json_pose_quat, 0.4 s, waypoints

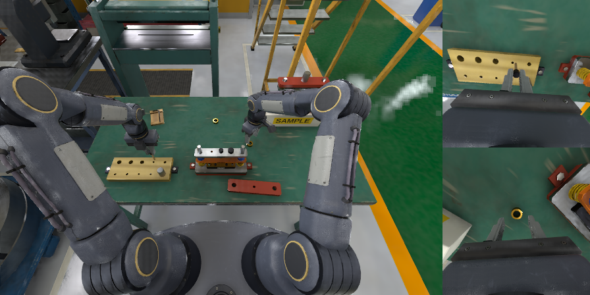R 574 -142 60, 0 0 -100, -71 71 0, 51. L 465 299 107, 0 0 -100, 0 -100 0, 13. Base. Head 0 56. Camera 45 1 766, 56 0 -83, 0 -100 0
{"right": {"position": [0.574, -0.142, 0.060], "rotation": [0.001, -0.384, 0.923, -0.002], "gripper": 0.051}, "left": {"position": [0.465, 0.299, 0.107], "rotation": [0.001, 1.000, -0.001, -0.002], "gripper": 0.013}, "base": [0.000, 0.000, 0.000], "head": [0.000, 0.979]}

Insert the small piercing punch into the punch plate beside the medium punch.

{"right": {"position": [0.574, -0.143, 0.060]}, "left": {"position": [0.505, 0.165, 0.171], "gripper": 0.000}}
